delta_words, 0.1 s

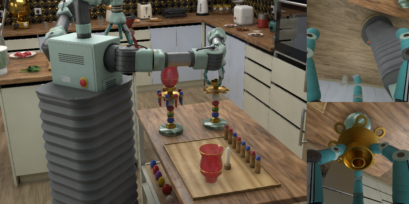R 298 637 2005, 0 100 1, -28 -1 96, 50, tips 0 -33 146, 29 16 146, -28 18 146. L -201 434 2174, 0 100 0, 83 0 -55, 142, tips 0 82 147, 71 -41 147, -71 -41 147. Base. Camera 883, -1 34 94, 100 4 0

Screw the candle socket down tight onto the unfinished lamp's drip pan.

R right 0 cw 34 close 15t500525489i469481484m530481483 L right 0 tipaway 0 B500500500
